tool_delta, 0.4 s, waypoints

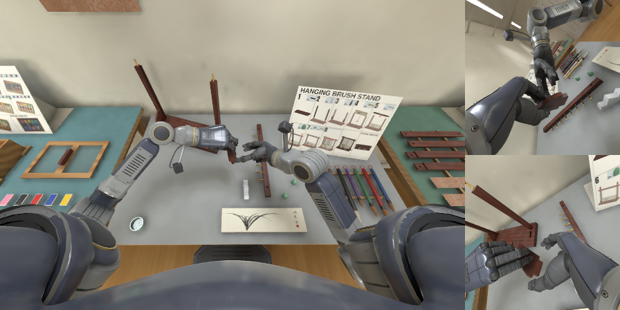R 38 469 306, -88 46 9, 32 45 83, 82, tips 15 -2 125, 24 95 126, 7 95 125, -10 41 65, -21 40 59. L -8 469 331, 46 83 30, -88 46 9, 6, tips 15 -35 124, 24 -56 126, 6 -56 126, -10 -43 56, -22 -42 51. Base. Head 0 57. Camera 675, 0 84 54, 100 0 0

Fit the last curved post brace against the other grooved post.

R499500469500500500501t500500500i500500500m500500500r500499500l501500501 L500500500500500500494t501488496i499505498m500505497r500500500l500500500 B500500500 E500499
